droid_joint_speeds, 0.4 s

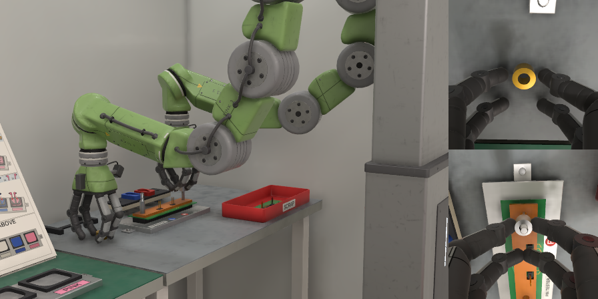R joints -19 -2 41 70 126 140 -35, 486 -61 72, -1 0 -100, -100 0 1, 12, tips 18 -13 146, 18 15 146, -18 6 144, -18 -7 143. L joints 3 8 12 85 131 133 128, 500 219 17, 0 0 -100, -100 0 0, 30, tips 19 23 147, 18 -24 146, -18 -23 146, -18 24 146. Torso joints 750. Base. Camera -468 1256 407, 52 -84 -15, -85 -53 0

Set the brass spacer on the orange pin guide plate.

[0.00, 0.04, -0.17, 0.01, 0.15, -0.21, 0.15, 1.00, 0.000, -0.010, 0.003, 0.000, 0.018, 0.007, 0.000, 0.006, 0.002, 0.000, -0.007, 0.002, 0.00, 0.00, 0.00, 0.00, 0.00, 0.00, 0.00, 0.97, 0.000, -0.023, -0.007, 0.000, 0.032, -0.011, 0.000, 0.031, -0.011, 0.000, -0.031, -0.009, 0.000, 0.000, 0.000, 0.000]
